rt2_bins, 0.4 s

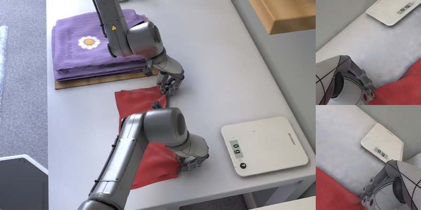R 720 -141 29, -22 0 -97, 97 -2 -22, 0, tips 18 46 133, 27 56 136, 2 53 135, -11 49 131. L 719 114 29, -23 1 -97, -97 2 23, 0, tips 19 -50 132, 24 -60 135, 6 -56 134, -11 -54 131. Base. Camera 559 -537 868, 12 58 -81, 98 -19 2

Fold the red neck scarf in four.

0 130 127 126 128 128 127 255 128 128 128 128 128 128 128 128 128 128 128 128 131 128 127 128 129 128 255 128 128 128 128 128 128 128 128 128 128 128 128 128 128 128
